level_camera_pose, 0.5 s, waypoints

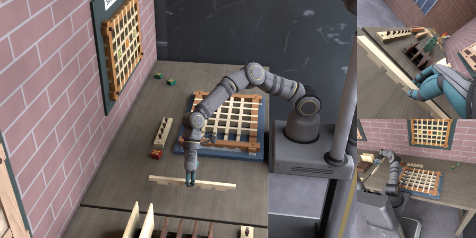R 26 1002 1152, 0 100 0, -19 0 -98, 12, tips 12 27 105, 18 51 106, 4 52 105. Base. Camera 1072, -1 54 84, 100 2 0
R506750538500600500481500402012t500500500i500500500m500500500 B500500500

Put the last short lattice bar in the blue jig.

R524750586500600500481500402000t500504499i500497499m500499499
